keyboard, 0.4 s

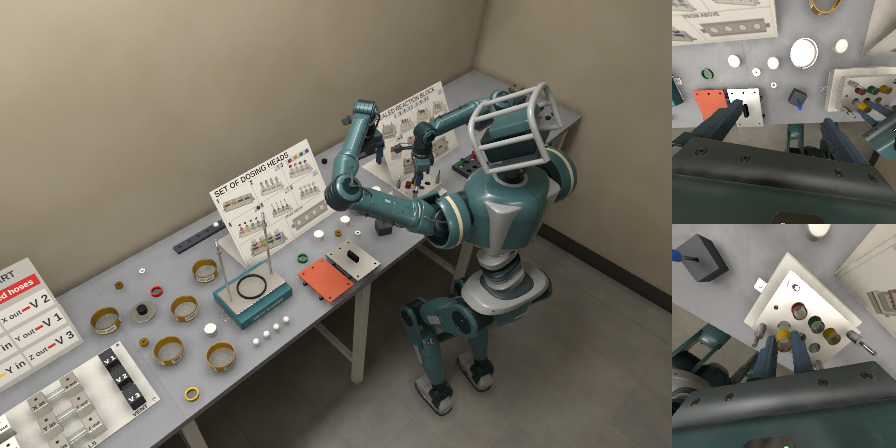R 302 1134 1363, 0 100 1, -5 -1 100, 20. L 92 985 1260, 1 100 1, 89 -1 46, 110. Base. Camera 2094, 0 71 71, 100 0 0

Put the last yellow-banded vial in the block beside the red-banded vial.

R> f3 s1 x5
